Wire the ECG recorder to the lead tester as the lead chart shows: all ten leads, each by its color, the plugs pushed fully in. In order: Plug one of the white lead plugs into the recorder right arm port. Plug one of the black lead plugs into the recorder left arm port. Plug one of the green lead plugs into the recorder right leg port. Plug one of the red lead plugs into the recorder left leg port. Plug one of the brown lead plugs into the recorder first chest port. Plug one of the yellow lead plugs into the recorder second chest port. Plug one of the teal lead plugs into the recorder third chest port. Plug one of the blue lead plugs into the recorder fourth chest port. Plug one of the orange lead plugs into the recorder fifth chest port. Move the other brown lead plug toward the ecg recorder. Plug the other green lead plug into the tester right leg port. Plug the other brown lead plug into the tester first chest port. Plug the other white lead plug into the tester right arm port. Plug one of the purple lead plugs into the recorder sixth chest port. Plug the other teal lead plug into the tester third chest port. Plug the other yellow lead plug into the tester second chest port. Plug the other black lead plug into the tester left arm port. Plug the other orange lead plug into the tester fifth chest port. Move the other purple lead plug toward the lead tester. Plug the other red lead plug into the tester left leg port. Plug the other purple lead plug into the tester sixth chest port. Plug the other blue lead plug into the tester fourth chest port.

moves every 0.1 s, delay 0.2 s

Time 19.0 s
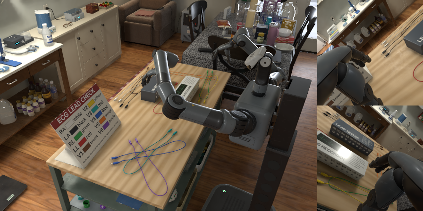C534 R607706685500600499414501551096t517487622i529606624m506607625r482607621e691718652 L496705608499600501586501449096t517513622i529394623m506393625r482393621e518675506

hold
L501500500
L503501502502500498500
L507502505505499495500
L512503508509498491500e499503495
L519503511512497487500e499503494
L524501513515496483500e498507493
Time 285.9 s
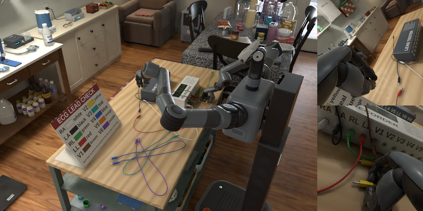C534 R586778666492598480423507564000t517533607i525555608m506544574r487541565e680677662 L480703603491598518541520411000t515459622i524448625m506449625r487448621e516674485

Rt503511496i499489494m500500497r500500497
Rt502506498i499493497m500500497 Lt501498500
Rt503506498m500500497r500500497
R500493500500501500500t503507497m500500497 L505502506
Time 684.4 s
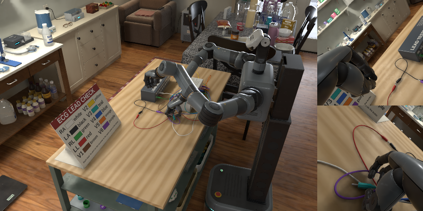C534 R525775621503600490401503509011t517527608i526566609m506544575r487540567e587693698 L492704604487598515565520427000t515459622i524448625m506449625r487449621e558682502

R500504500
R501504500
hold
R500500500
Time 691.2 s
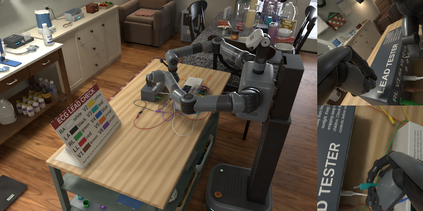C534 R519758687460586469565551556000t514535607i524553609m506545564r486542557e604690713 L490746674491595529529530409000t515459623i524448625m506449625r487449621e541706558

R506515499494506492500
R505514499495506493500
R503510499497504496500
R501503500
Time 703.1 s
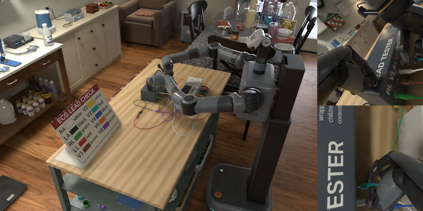C534 R515769689459586469576551541000t514535608i524553610m506545564r486542557e598698709 L490752673490595529528531409000t515452621i524448625m506447624r487449621e542709558

hold
hold
R495502502
R493502503t507512494i499486489r500501499
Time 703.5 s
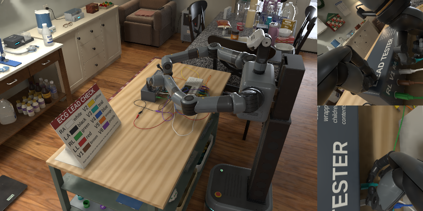C534 R514769689459586469576551541000t514535608i524553610m506545564r486542557e597698708 L490752673490595529528531409000t515452621i524448625m506447624r487449621e542709558

R493502504t507510495i499487490m500500499
R493502504t507511494i499486489
Rt507513493i499485488
R495502503t507515492i499484487
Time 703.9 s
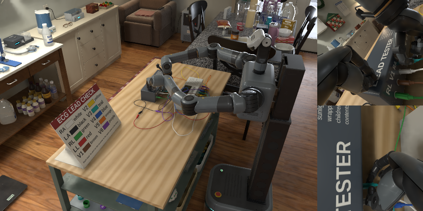C534 R513769690459586469576551541000t514535608i524553610m506545563r486543556e596698707 L490752673490595529528531409000t515452621i524448625m506447624r487449621e542709558

Rt507517491i499482486m500500501
hold
R495502503
R492502503 L500518501
R489501503
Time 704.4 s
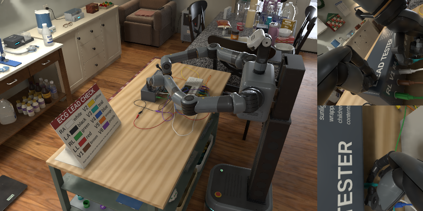C534 R512769690459586469576551541000t514535608i524553610m506545563r486543556e596699707 L490752673490595529528531409000t515452621i524448625m506447624r487449621e542709558

R487501503500501501500 L499519501
R486501504
R486501505t507515492i499483488
R486501505
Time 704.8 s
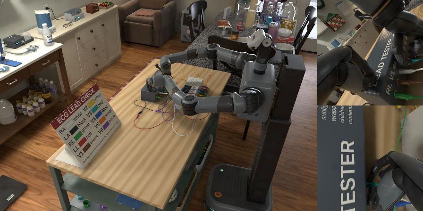C534 R511769690459586469576551541000t513536607i525554610m506545564r486543556e595699706 L491752673490595529528531409000t515452621i524448625m506447625r487449621e542709558

hold
R490501502 L499519501
L500519501
hold
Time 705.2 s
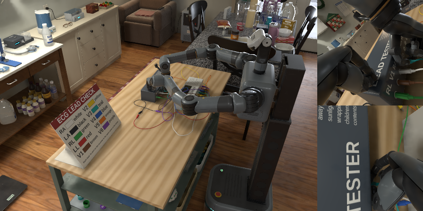C534 R510769691459586470576551541000t512537607i525554610m506545564r486543556e594699705 L490752673490595529528531409000t515452621i524448625m506447624r487449621e542709558

hold
R495501501t506511494i499486491
R499501500t502504498i500495497
R500501499t500499500i500501500
R499501498t500499500i500501500 L499517501
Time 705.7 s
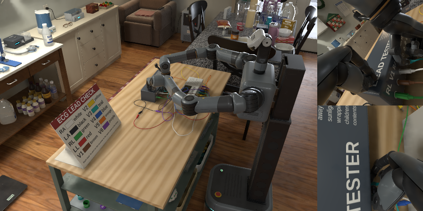C534 R510769691458586470576551541000t512537607i525555610m506545564r486543556e594699705 L490752673490595529528531409000t515452621i524448625m506447624r487449621e542709558

Rt500498500i500501500 L499507500499500499500
R499502499t500497499i500501499 L499496498500500500500
Rt501493501i501506499m500500502r500499502 L498483493500500501500
R501497499t503488502i501511499m500499505r500498506 L498470487500499501500e496484485
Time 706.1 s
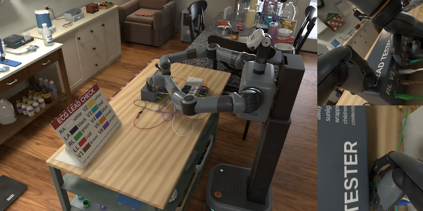C534 R510769690458585470575552541000t512536607i525557611m506545564r486543556e595699706 L490752673490595529528530409000t515452621i524448625m506447624r487449621e542709558

R504483503501502500500t504491502i501509499m500498507r500497506 L500459476499496500500m500510495e495477476
R506469507501506500500t505492502i501504500m500499507r500498507 L500454465498493499500e497476465
R506456507502517499500t506494500m500500506r500499505 L500454456498491498500e500476458
R507450504503528497500i500499500 L501458450498490498500
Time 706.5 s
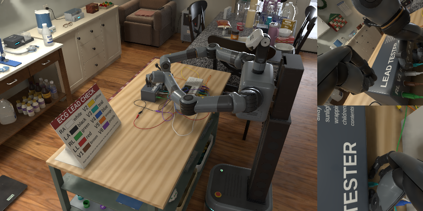C534 R511767691458586470576551540010t513528608i526566609m506544568r487541561e596697707 L490741668488595528530530409000t515453621i524449625m506447625r487449621e540703551

R513454500504533496500t501502499r500500502 L502463445497489498500
R521462497504534496500t499504500m500500501 L503468443497488498500t505482491i499515493m500509495
R529472497504534496500 L503470441497488498500t504490495i499510496m500506497
R535482498503533496500e519487511 L503471441497489497500t502497498i500506498m500504499
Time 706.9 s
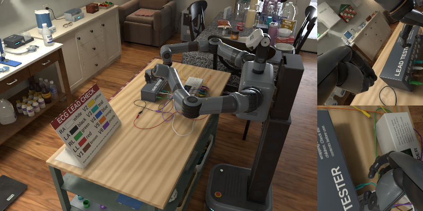C534 R514748693454588490587547513016t519523608i526566609m506544574r487540566e598689709 L490722646486596523544527414000t515453621i524449625m506447625r487449621e542694531

R538491498502533496500 L503473442497490497500t501505501i500501500m500501500e523478459
R538496498501534495500 L503474444497491498500
R537499499500534494500 L501479452498493498500t501503500
R536500501500534494500 L500486462499495498500
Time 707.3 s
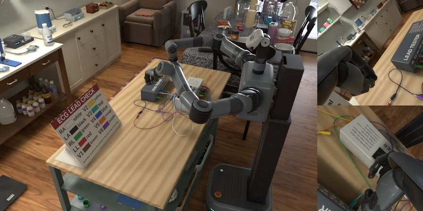C534 R527739693458590514587544476012t518526608i526566609m506543575r487540566e606683713 L492711624486597519557523421000t515455621i524448625m506448625r487449621e550686512

R534501505500534494500 L499493478
R533501509499535494500
R530501515498535495500 L500500500499500500500
R527501521497534495500
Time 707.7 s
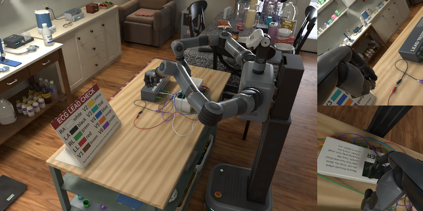C534 R545738694480592533563538432012t518526608i526566609m506543575r487540566e616682718 L492703604486598516565521427000t515459621i524448625m506448625r487449621e558682502

R522501526496534495500 Lm500501499
R516501530496534496500 Lt501499500
R511500535496534496500
R506500537496533497500 Lm500501500
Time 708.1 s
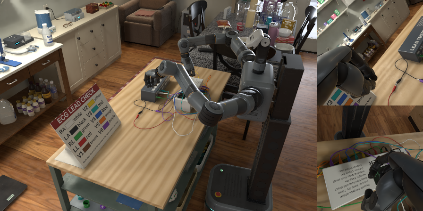C534 R558738702506594533522531408012t518526608i526566609m506543575r487540566e630682722 L492703604486598515565520426000t515459621i524449625m506448625r487449621e558681502

R503501538496533497500
R501502539495534498500
R500503540495534499500e508500501 Lm500502499
R500506540496533499500e508499500
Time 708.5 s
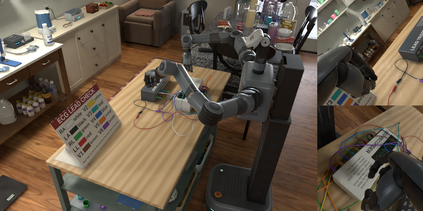C534 R561739717525595519475525407012t518526608i526566609m506543575r487540566e637682724 L492703604486598515565520426000t515459621i524448625m506448625r487449621e558681502

R500510539496533500500
R501516538495534501500
R502528529496534502500
R502538517496533502500 L500499500
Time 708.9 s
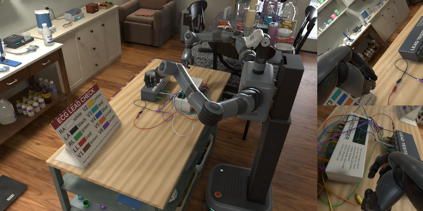C534 R561741734531595497432520429012t518526608i526566609m506543575r487540566e640683724 L492703604486598515565520426000t515459622i524448625m506449625r487449621e558682502

R502545507496533503500
R501548501497531504500
R502545499498526503500
R502538499499519503500
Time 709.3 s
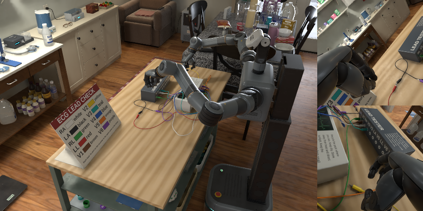C534 R562756743521595476405514471012t518526608i526566609m506543575r487540566e647686724 L492703604486598515565520426000t515459622i524448625m506449625r487449621e558681502

R501523499499511502500 Li500502499
R500508498
hold
hold
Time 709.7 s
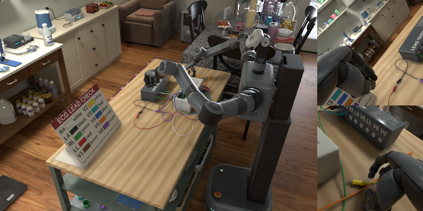C534 R562771743510594468401511500012t518526608i526566609m506543575r487540566e651688724 L492703604486598515565520426000t515459622i524449625m506449625r487449621e558681502

hold
hold
R500500499
R501499498
hold
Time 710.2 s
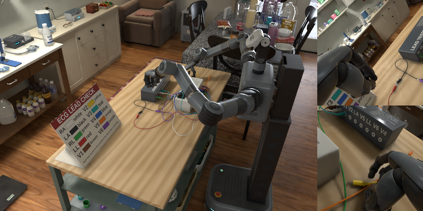C534 R562772742510594468401510500012t518526608i526566609m506543575r487540566e651688724 L492703604486598515565520426000t515459622i524449625m506449625r487449621e558681502

R500499499
hold
hold
R498502497501498500500
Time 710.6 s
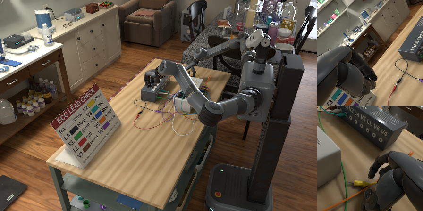C534 R562771742510594469401510500012t518526608i526566609m506543575r487540566e652687724 L492703604486598515565520426000t515459622i524449625m506449625r487449621e558681502

R496504494501497500500
R495504492500496500500
R495504493500496500500
R497506496
R499507498
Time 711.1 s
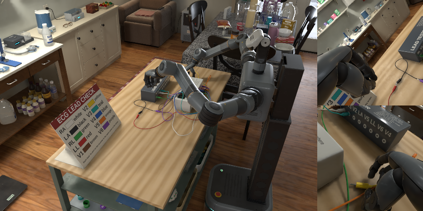C534 R561773740511595469401510496012t518526608i526566609m506543575r487540566e650688725 L492703604486598515565520426000t515459622i524449625m506449625r487449621e558681502

R499506499
R497503499 Li500501500
R497502499
R497502498
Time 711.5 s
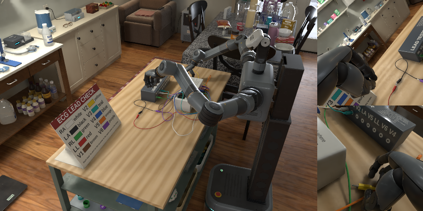C534 R559775738511595470401510494012t518526608i526566609m506543575r487540566e649690725 L492703604486598515565520426000t515459622i524449625m506449625r487449621e558681502

R497502498
R497502499 Lt501498500
R498501499
hold
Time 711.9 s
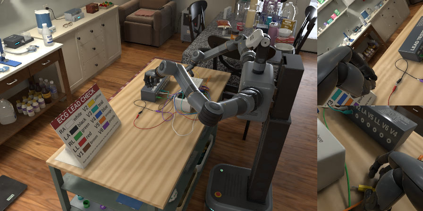C534 R558776738512595470401510494012t518526608i526566609m506543575r487540566e648690725 L492703604486598515565520426000t515459622i524449625m506449625r487449621e558681502

Li500502499
hold
hold
hold
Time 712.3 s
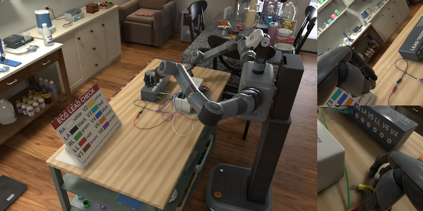C534 R558777738512595470401510494012t518526608i526566609m506543575r487540566e648691725 L492703604486598515565520426000t516459622i524448625m506449625r487449621e558681502

R500501500
R500503500
R500505500
R500505500
R500500500
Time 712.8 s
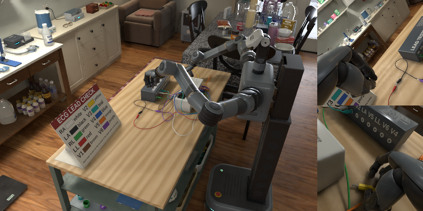C534 R557777738511595470401510494012t518526608i526566609m506543575r487540566e647691725 L492703604486598515565520426000t516459622i524448625m506449625r487449621e558681502

hold
hold
hold
hold
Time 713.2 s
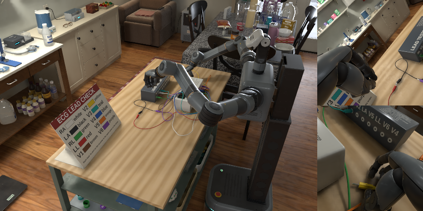C534 R557777738511595470401510494012t518526608i526566609m506543575r487540566e647691725 L492703604486598515565520426000t516459622i524448625m506449625r487449621e558681502

hold
Rt500499499 Lt501499500
Rt500503500i500495500
hold
Rt500504500i500495500
Rt500503500i500495500
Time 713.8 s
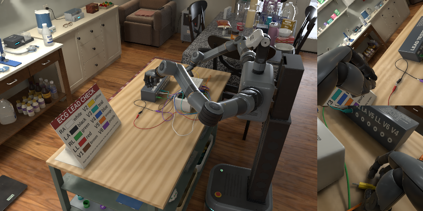C534 R557778738511595470401510494010t518527608i525563609m506543575r487540566e647691725 L492703604486598515565520426000t516459622i524448625m506449625r487449621e558681502

Ri500495500
Rt500502500i500495500
Rt499503500i499495500
Rt499504500i499495500
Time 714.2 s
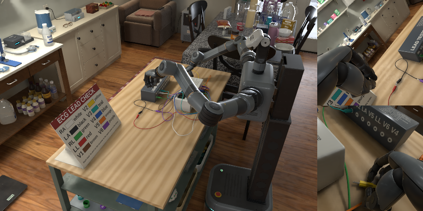C534 R557778738512595470401510494003t518531608i525557609m506543575r487540566e647691725 L492703604486598515565520426000t516459622i524448625m506449625r487449621e558681502

R501501500t500504498i500496498
Rt501511495i499490494m500500497r500500498
Rt503517491i499485489r500500497
R500501500t503518491i499484489m500500497
